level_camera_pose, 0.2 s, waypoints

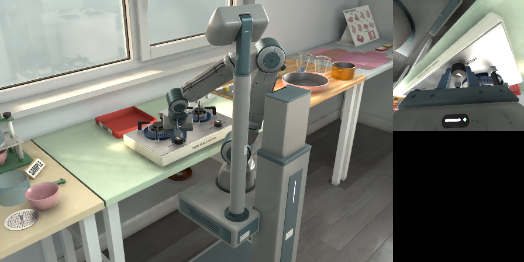R -81 718 1384, -3 91 42, -100 2 -10, 34. Base. Camera 795, -1 44 90, 100 1 0
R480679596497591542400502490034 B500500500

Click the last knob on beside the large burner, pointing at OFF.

R480679596498592540400502491023
